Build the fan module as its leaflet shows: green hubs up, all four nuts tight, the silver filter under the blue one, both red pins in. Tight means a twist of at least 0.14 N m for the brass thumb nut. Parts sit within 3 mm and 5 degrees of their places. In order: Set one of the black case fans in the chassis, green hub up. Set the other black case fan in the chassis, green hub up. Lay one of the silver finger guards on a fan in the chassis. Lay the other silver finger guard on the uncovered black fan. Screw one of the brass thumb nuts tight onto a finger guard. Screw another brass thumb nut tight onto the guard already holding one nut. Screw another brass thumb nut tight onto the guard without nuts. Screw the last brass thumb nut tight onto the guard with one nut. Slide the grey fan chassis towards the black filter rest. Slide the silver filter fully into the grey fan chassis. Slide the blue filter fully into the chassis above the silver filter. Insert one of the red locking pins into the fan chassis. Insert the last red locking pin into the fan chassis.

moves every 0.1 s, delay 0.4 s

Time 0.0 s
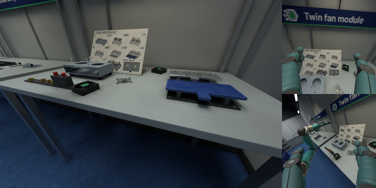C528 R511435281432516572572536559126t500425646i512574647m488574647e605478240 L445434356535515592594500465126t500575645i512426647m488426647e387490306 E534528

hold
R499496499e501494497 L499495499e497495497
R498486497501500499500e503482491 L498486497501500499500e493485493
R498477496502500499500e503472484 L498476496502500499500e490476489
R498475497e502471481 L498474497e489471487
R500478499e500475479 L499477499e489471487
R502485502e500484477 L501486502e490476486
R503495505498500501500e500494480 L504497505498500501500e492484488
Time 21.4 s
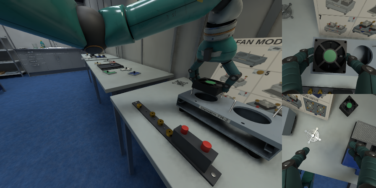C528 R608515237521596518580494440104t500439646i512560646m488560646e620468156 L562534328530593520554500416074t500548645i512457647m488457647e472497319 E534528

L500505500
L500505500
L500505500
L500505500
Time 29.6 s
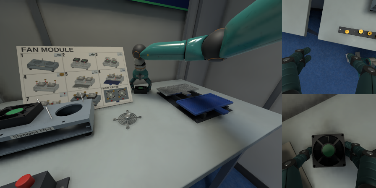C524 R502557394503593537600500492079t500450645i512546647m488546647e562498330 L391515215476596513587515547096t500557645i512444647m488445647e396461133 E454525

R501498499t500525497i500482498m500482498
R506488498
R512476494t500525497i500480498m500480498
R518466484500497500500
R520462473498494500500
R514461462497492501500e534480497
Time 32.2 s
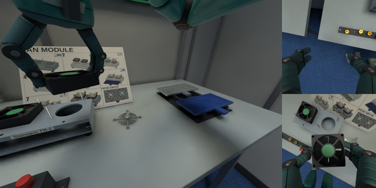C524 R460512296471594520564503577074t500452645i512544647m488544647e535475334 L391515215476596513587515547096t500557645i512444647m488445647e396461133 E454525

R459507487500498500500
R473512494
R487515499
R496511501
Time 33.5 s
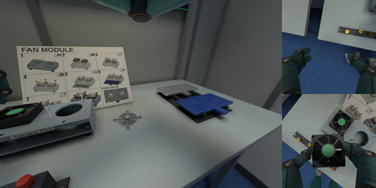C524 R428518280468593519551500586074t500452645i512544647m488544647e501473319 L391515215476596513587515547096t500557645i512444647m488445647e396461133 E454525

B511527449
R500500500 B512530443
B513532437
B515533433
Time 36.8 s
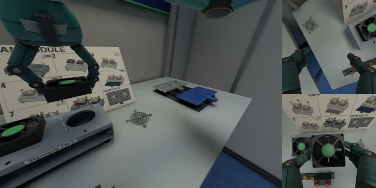C525 R456518303478593530581500559074t500452645i512544647m488544647e539473310 L397515257483596522598515509096t500557645i512444647m488445647e369461180 E484525

E560500
hold
hold
hold
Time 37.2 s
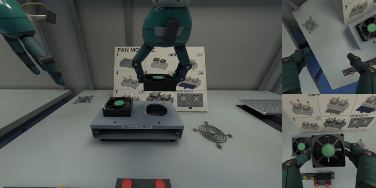C525 R512519312500593538600500499074t500452645i512544647m488544647e582475268 L437516311500596527584515449096t500557645i512444647m488445647e368462265 E520525

hold
hold
hold
R501509501 Lt500495500i500501500m500502500
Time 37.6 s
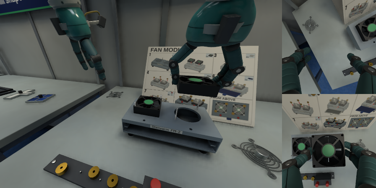C525 R534517309510593536596500472074t500452645i512544647m488544647e590472248 L461514328507596526568515428096t500557645i512444647m488445647e383460302 E532525

R501518502 Lt500486500i500510500m500510500
R501521502 Lt500486500i500512500m500512500
R501516502 Lt500491500i500512500m500512500
R500510500 Li500512500m500512500
Lt500498500i500512500m500512500
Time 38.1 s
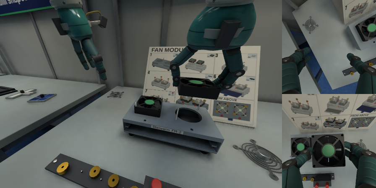C525 R535521309511593536596500471074t500452645i512544647m488544647e590474247 L462514328507596526567515428088t500552645i512447647m488447647e383460303 E532525

R499501500 Lt500496500i500512500m500512500
R500500500 Lt500492500i500512500m500512500
Lt500488500i500505500m500505500
Lt500488500i500505500m500505500
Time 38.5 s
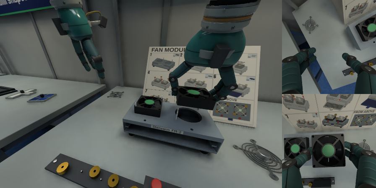C525 R535525310511593536596500472074t500452645i512544647m488544647e590477247 L462514328507596526567515428066t500544645i512460647m488460647e383460303 E532525

Lt500498500
Lt500493498i500510498m500509498
Lt500497499i500502499m500502499
Lt500489498i500506499m500506499
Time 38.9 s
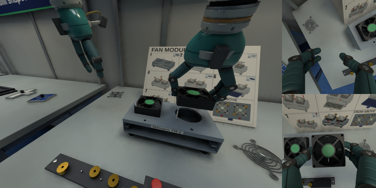C525 R535525310511593536596500472074t500452645i512544647m488544647e590477247 L462514328507596526567515428045t500534646i512471647m488472647e383460303 E532525

R500500500 Lt500499501i500497501m500497501
R500502501 Li500497501
R501504502 Lm500496501
R501504503
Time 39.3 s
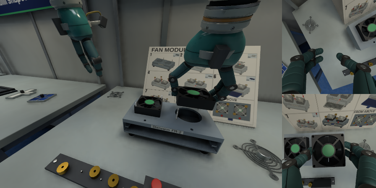C525 R535525310511593536596500472074t500452645i512544647m488544647e590477247 L462514328507596526567515428033t500528644i512477646m488477646e383460303 E532525

R501504503
R501505502
R501505500
R500505500
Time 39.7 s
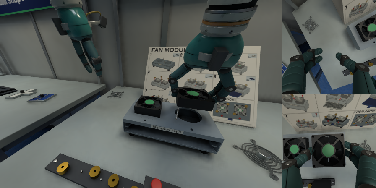C525 R535527310511593536596500472074t500452645i512544647m488544647e590477247 L462514328507596526567515428035t500526645i512475647m488475647e383460303 E532525

R500505500
R500506500
R500506500
R500505500
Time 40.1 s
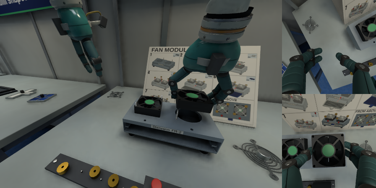C525 R535529311511593536596500472074t500452645i512544647m488544647e590478247 L462514328507596526567515428035t500527645i512474647m488474647e383460303 E532525

R500505500
R500505500
R500505500
R500505500
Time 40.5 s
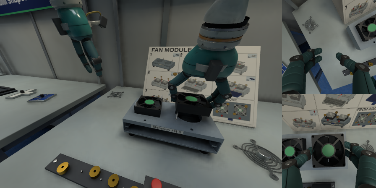C525 R535531311511593536596500472074t500452645i512544647m488544647e590480247 L462514328507596526567515428035t500527645i512474647m488474647e383460303 E532525

R500505500
R500505500
R500506500
R500506500
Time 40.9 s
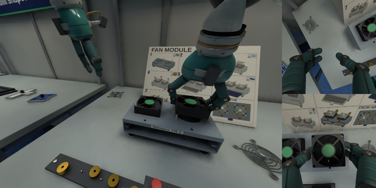C525 R535533311511593536596500472074t500452645i512544647m488544647e590481247 L462514328507596526567515428035t500527645i512474647m488474647e383460303 E532525

R500505500
R500504500
R500504500
R500503500
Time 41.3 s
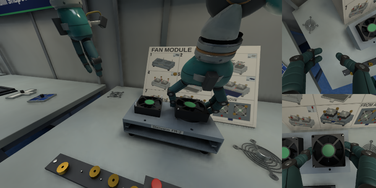C525 R535536311511593536596500472074t500452645i512544647m488544647e589482246 L462514328507596526567515428035t500527645i512474647m488474647e383460303 E532525

hold
hold
Rt500512499i500490499m500490499 L500507513500498500500
Rt500501500i500500501m500500501 L500514526500496499500
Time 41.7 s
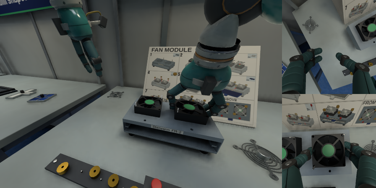C525 R535538311511593536596500472074t500452645i512544647m488544647e589484246 L462514328507596526567515428035t500527645i512474647m488474647e383460303 E532525

Rt500499500i500502500m500502500 L500518537501491497500
R500497500t500498500i500503500m500503500 L500519543502487496500
R500489500t500497500i500503500m500503500 L500518543502485496500
R501480499t500492500i500508500m500508500 L500515541501484496500
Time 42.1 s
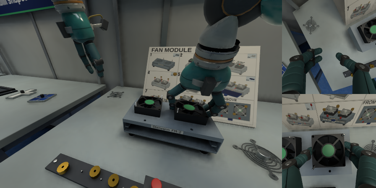C525 R535538311511593536596500472076t500451645i512544647m488544647e589484246 L462517334507596526569514430035t500527645i512474647m488474647e384463305 E532525

R507477493500501500500t500492500i500509500m500509500 L500513538498484496500
R515478484t500495500 L500514536495484497500
R525480476499504502500 L501514534493485498500
R531483469499506504500 L501516532491486499500
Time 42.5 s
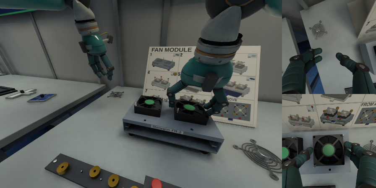C525 R535535311511593536596500472082t500449645i512548647m488547647e589483246 L462524350507595529582511444035t500527645i512474647m488474647e387470307 E532525

R534486466499508504500 L500518530490487500500
R535487465498509504500 L500520529489488501500
R535489465497510505500 L500526528489488501500
R535491465497511505500 L500531527490489502500
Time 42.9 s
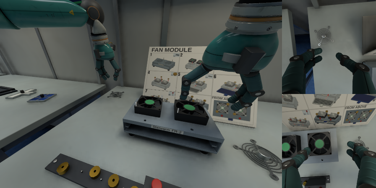C525 R543526303510593535595502467096t500443645i512555647m488555647e596478241 L462530365504598521593504464035t500527645i512474647m488474647e395478313 E532525

R535491465498512504500 L500531519493493502500
R535491465497512503500 L500526511
R534493464497512501500 L499516505
R534494464497512500500 L499506502
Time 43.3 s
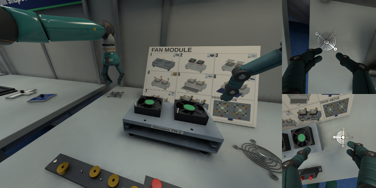C525 R559520287508595531589508454096t500443645i512555647m488555647e610475225 L462540378501600504598499481035t500527645i512474647m488474647e409485319 E532525

R535494465497513499500
R535494465497512499500
R535495464498511498500
R535496464498510497500
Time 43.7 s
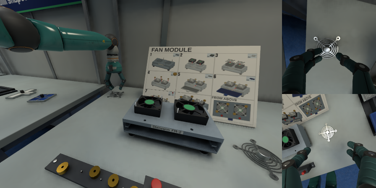C525 R576516269511596526577509437096t500443645i512555647m488555647e620469200 L462549382500600500599500485035t500527645i512474647m488474647e419489321 E532525

R534497465498509498500 L500500500
R533497466499507498500
R529498470499504499500
R522499477499502499500
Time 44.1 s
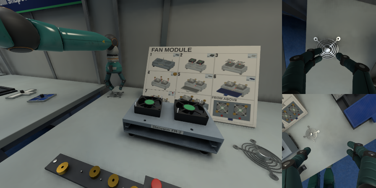C525 R590514256516596522567505426096t500443645i512555647m488555647e622464184 L462549382500600500599500485035t500527645i512474647m488474647e419489321 E532525

R512500488
R504500497
hold
hold
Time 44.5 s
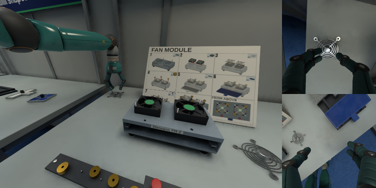C525 R603513242520596518560503420096t500443645i512556647m488555647e618454163 L462549382500600500599500485035t500527645i512474647m488474647e419489321 E532525

L497509500
L495518501499500500500
L497519500
L500513500
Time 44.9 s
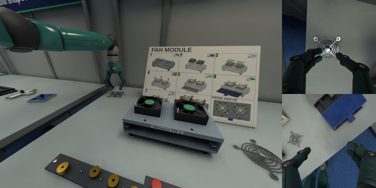C525 R605513240521596518560502420096t500443645i512556647m488555647e616451159 L462550382500600500599500485035t500527645i512474647m488474647e419489321 E532525

L500507500
L500502500
hold
hold
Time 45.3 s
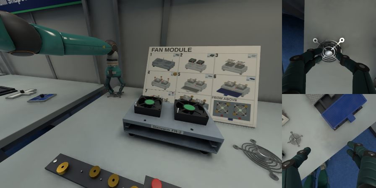C525 R605513240521596518560502420096t500443645i512556647m488555647e616451159 L461556382500600499599500486035t500527645i512474647m488474647e419491321 E532525

Lt500495500i500505500m500505500
hold
Li500505500m500505500
Lt500495500i500505500m500505500
Lt500495500i500505500m500505500
Lt500495500i500505500m500505500
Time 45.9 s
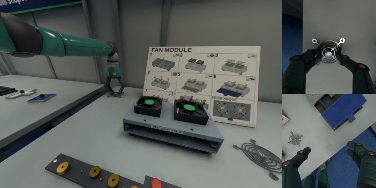C525 R605513240521596518560502420096t500443645i512556647m488555647e616451159 L461557382500600500599500485034t500526645i512475647m488475647e420492321 E532525

Lt500495500i500505500m500505500
Lt500495500i500505500m500505500
Lt500495500i500505500m500505500
Lt500501500i500500499m500505500
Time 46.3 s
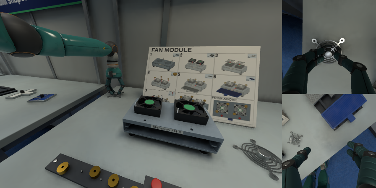C525 R605513240521596518560502420096t500443645i512556647m488555647e616451159 L461557382500600500599500485020t500519645i512482647m488482647e420492321 E532525

Lt500495498i500504498m500503498
Lt500490496i500508497m500506497
Lt500486494i500510496m500508496
hold
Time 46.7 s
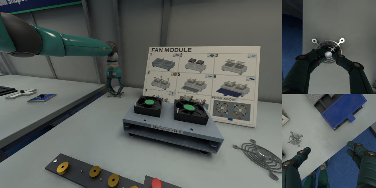C525 R605513240521596518560502420096t500443645i512556647m488555647e616451159 L461557382500600500599500485014t500517646i512485647m488487647e420492321 E532525

L500494499i500510497m500509497
L501480497500499500500
L504463491502494499500
L507452483505484498500
L509448476507474496500
L510448471509467493500e470486491
